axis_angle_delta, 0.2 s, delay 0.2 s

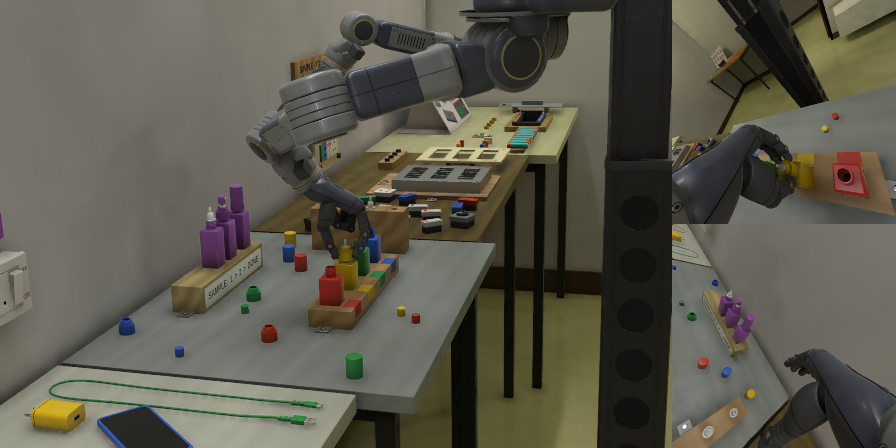R 542 -219 244, 0 0 -100, 88 48 0, 96, tips 15 -12 123, 21 106 124, 4 106 125, -13 107 122, -28 104 102. L 369 121 97, 0 0 -100, 85 53 0, 18, tips 15 -31 123, 23 -64 125, 5 -64 125, -10 -40 59, -21 -40 53. Base. Camera -116 1641 576, 30 -92 -26, -95 -30 -4

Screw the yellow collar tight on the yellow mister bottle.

right position: 0.0 0.0 0.0; rotation: 0.93 -0.36 0.05 0.1
left position: -0.1 0.0 -0.2; rotation: 0.01 0.00 -1.00 47.8; gripper: 0.2; thumb: 0.2 -2.4 -0.9; index: -0.1 1.3 -0.4; middle: 0.0 1.3 -0.5; ring: -0.1 -0.1 -0.3; little: 0.0 -0.2 -0.2
base: 0.0 0.0 0.0
